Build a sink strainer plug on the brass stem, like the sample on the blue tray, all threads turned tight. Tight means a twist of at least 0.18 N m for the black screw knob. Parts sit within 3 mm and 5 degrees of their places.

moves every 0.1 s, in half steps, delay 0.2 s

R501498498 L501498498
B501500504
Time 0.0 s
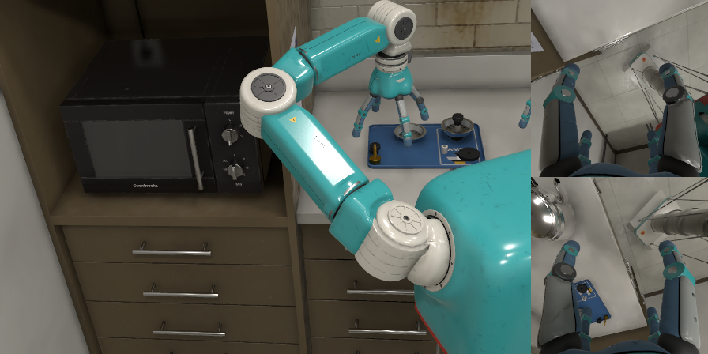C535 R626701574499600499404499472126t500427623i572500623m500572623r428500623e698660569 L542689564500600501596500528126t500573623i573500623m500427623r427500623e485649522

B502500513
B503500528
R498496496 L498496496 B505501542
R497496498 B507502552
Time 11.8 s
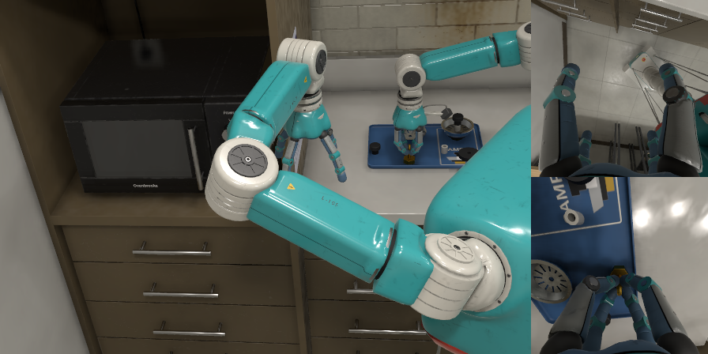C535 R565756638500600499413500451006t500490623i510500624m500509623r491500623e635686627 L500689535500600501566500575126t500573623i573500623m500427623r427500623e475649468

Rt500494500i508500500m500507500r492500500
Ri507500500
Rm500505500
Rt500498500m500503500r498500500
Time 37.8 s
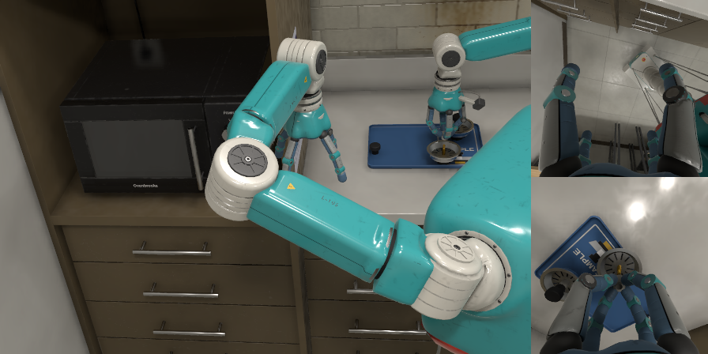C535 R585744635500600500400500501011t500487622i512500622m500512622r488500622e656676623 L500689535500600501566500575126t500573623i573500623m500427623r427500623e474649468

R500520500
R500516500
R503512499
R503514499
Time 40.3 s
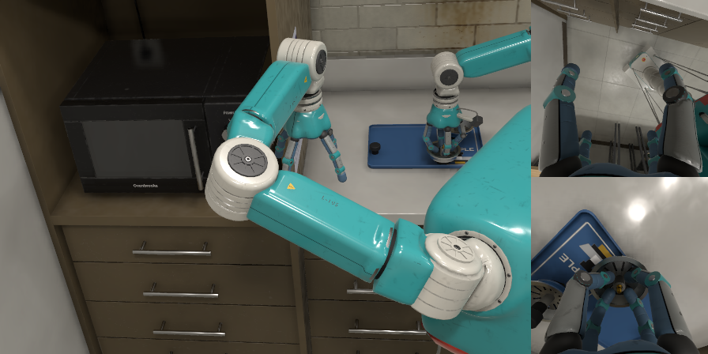C535 R585754635500600500400500495025t500481622i519500622m500519623r481500623e654680623 L500689535500600501566500575126t500573623i573500623m500427623r427500623e474649468

R435476523500434500500t500498500i503500500m500503500r497500500
R417492532498428499500m500502500
R406502537500426500500t500498500i503500500m500503500r497500500
R407512536500426500500t500498500m500502500
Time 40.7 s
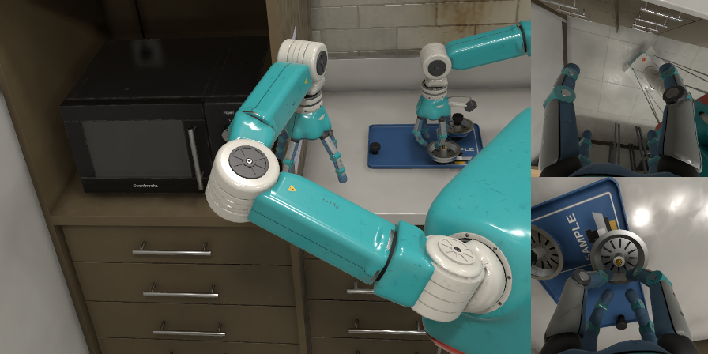C535 R574749639500600500412500452030t500478623i522500623m500522623r479500623e642682626 L500689535500600501566500575126t500573623i573500623m500427623r427500623e475650468

R414512533500428500500t500497500i502500500m500502500r497500500
R422512531500430500500t500498500r498500500
R440508524502440501500t500498500i502500500m500502500r498500500
R461504514502452501500i502500500m500502500
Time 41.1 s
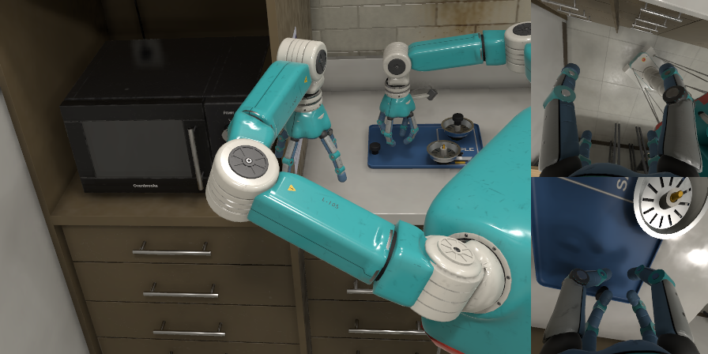C535 R554752647501600499450499413035t500475623i524500623m500524623r476500623e620688626 L500689535500600501566500575126t500573623i573500623m500427623r427500623e475650468

R483500507502466501500
R493500503500482500500
R497498501499494502500
hold
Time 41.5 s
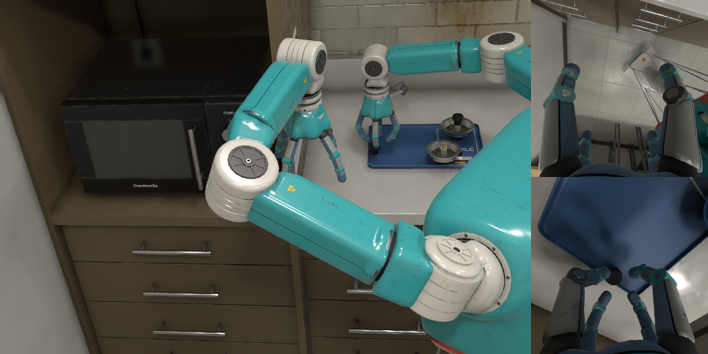C535 R546754650501600500480500402039t500474623i526500623m500526623r474500623e613690624 L500689535500600501566500575126t500573623i573500623m500427623r427500623e475650468

R503496499502500501500
hold
hold
R499504502
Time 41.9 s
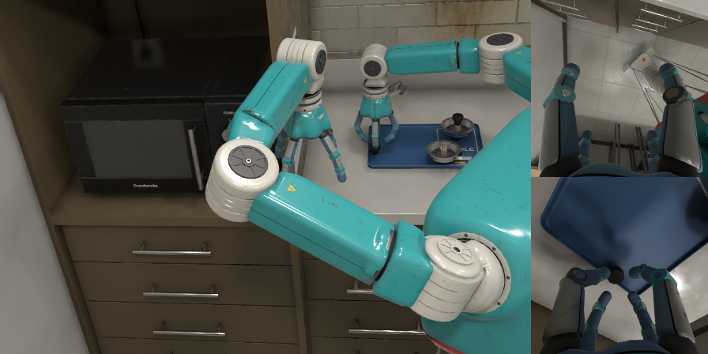C535 R546754651500600500482500402039t500474623i526500623m500526623r474500623e613690624 L500689535500600501566500575126t500573623i573500623m500427623r427500623e475650468

R498510503
R498516503
R498520503
R499518502
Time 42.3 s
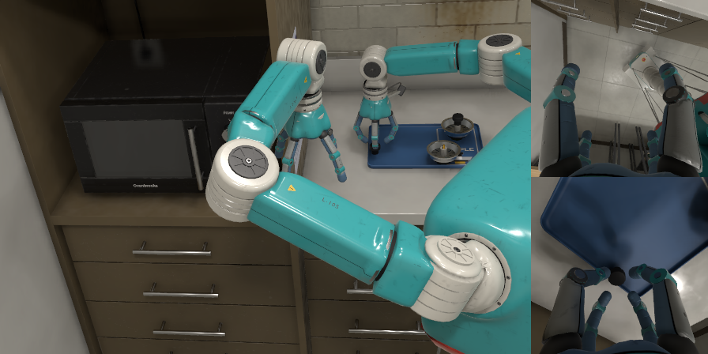C535 R545755651500600500482500402039t500474623i526500623m500526623r474500623e612692624 L500689535500600501566500575126t500573623i573500623m500427623r427500623e475650468

R500514500t500504500i496500500m500496500r504500500e492502497
R500506500500500500500t500505500i495500500m500495500r505500500
Rt500505500i495500500m500495500
R504498498t500505500i495500500m500495500r505500500
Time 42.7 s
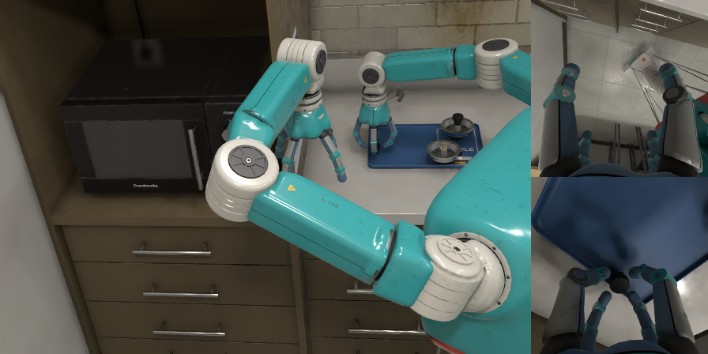C535 R545760652500600500482500402035t500476623i525500623m500525623r476500623e611692623 L500689535500600501566500575126t500573623i573500623m500427623r427500623e474649468

Rt500505500i495500500m500495500r505500500
Rt500502500i497500500m500497500r503500500
Rt500508496i488500494m500487494r511500494
Rt500515492i478500487m500477487r521500488
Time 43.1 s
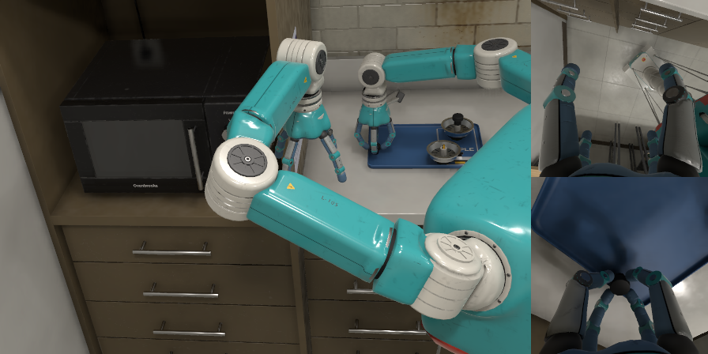C535 R545760652500600500482500402025t500481624i520500624m500520624r481500623e611693623 L500689535500600501566500575126t500573623i573500623m500427623r427500623e474649468

R501494498500496500500t500517490i476500485m500476485r523500486
R504484498500482500500t500515491i478500487m500477486r521500487
R511472495500464500500t500516491i477500487m500477486r522500487
R532460486500448500500t500517491i476500486m500475485r524500486
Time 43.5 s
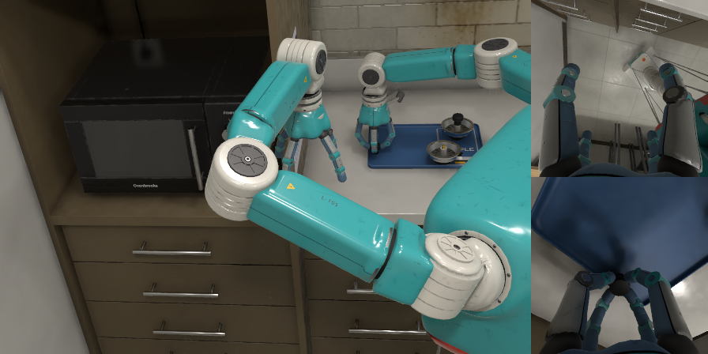C535 R545759652500600500485500401021t500483622i517500622m500518622r483500622e611692623 L500689535500600501566500575126t500573623i573500623m500427623r427500623e474649468

R557454474500438500500t500518490i474500484m500474484r525500485
R579458467500432500500
R591464461500428500500
R597470458498426499500
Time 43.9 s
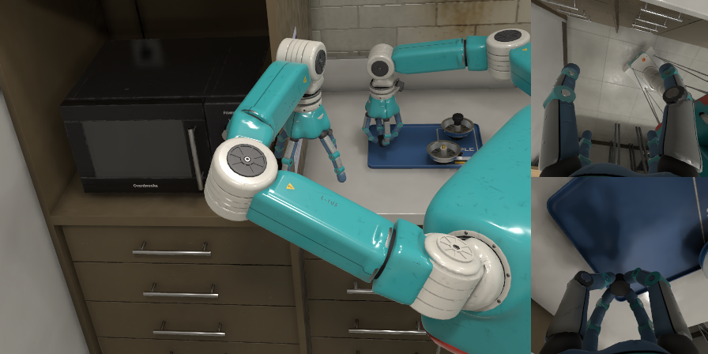C535 R554751648500600500526500403021t500483622i517500622m500518622r483500622e626686626 L500689535500600501566500575126t500573623i573500623m500427623r427500623e474649468

R596472457498426499500e601462492
R587474458498430499500e590462487
R576478465498436499500e575470484
R553484476498446499500e552476485
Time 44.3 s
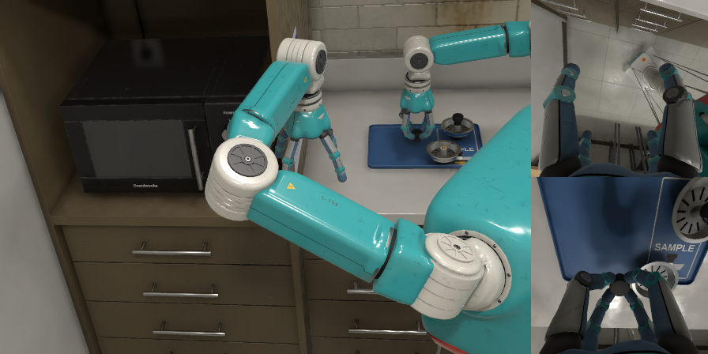C535 R575745639500600501573501432021t500483622i517500622m500518622r483500622e648679625 L500689535500600501566500575126t500573623i573500623m500427623r427500623e474649468

R532490486498458499500
R516494491498474499500
R507496497498488499500
hold
